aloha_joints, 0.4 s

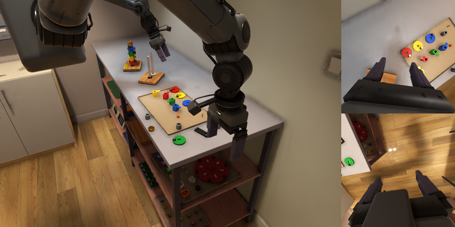R joints -14 124 -18 115 -46 17 120, 346 -524 259, 0 0 -100, 0 -100 0, 94. L joints 92 60 -112 100 -45 -1 -94, 548 299 188, 32 -28 -91, -67 -74 0, 66. Torso joints 727. Base. Camera 26 -896 686, 34 75 -57, 90 -43 -3
[1.604, 1.055, -1.947, 1.742, -0.788, -0.015, -1.637, 0.70, -0.246, 2.168, -0.309, 2.002, -0.808, 0.301, 2.103, 1.00, 0.727, 0.000, 0.000, 0.000]

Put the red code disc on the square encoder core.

[1.411, 0.934, -1.931, 1.709, -0.532, -0.165, -1.607, 0.70, -0.245, 2.167, -0.310, 2.002, -0.808, 0.301, 2.102, 1.00, 0.727, 0.000, 0.000, 0.000]
